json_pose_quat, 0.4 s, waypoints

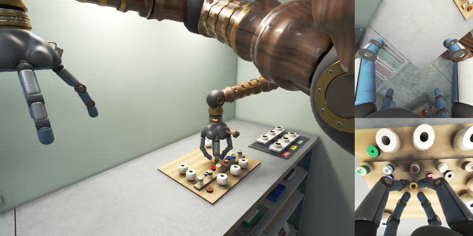R 600 -176 48, 0 -1 -100, 71 70 -1, 34, tips 0 -27 178, 26 0 179, 0 26 179, -27 0 179. L 578 453 391, 0 0 -100, 0 -100 0, 195, tips 0 110 179, 110 0 179, 0 -110 179, -110 0 179. Base. Camera 95 468 501, 74 -61 -30, -65 -76 -5
{"right": {"position": [0.600, -0.176, 0.048], "rotation": [0.000, -0.385, -0.923, 0.004], "gripper": 0.034, "thumb": [0.000, -0.027, 0.178], "index": [0.026, 0.000, 0.179], "middle": [0.000, 0.026, 0.179], "ring": [-0.027, 0.000, 0.179]}, "left": {"position": [0.578, 0.453, 0.391], "rotation": [0.001, -1.000, 0.000, 0.001], "gripper": 0.195, "thumb": [0.000, 0.110, 0.179], "index": [0.110, 0.000, 0.179], "middle": [0.000, -0.110, 0.179], "ring": [-0.110, 0.000, 0.179]}, "base": [0.000, 0.000, 0.000]}

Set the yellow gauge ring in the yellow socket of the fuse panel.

{"right": {"position": [0.600, -0.177, 0.044], "rotation": [0.001, -0.295, -0.956, 0.003], "gripper": 0.021, "thumb": [0.000, -0.023, 0.177], "index": [0.021, 0.000, 0.177], "middle": [0.000, 0.021, 0.177], "ring": [-0.021, 0.000, 0.177]}, "left": {"rotation": [0.000, -1.000, 0.000, 0.001]}}
